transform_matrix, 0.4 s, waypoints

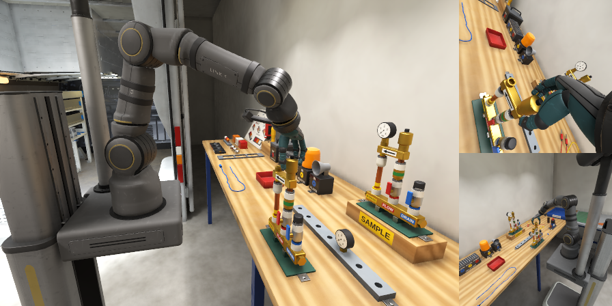R 462 -107 259, 0 0 -100, 86 51 0, 50, tips 13 9 104, 20 70 105, 5 71 105. Base. Camera 188 -637 447, 20 94 -27, 98 -21 -1
matrix: -0.512 0.859 0.000 0.462 0.859 0.512 0.003 -0.107 0.002 0.001 -1.000 0.259; gripper: 0.050; thumb: 0.013 0.009 0.104; index: 0.020 0.070 0.105; middle: 0.005 0.071 0.105
base: 0.000 0.000 0.000

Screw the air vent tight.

matrix: -0.512 0.859 -0.003 0.464 0.859 0.512 -0.003 -0.106 -0.001 -0.004 -1.000 0.259; gripper: 0.035; thumb: 0.013 0.016 0.104; index: 0.020 0.062 0.105; middle: 0.005 0.063 0.105
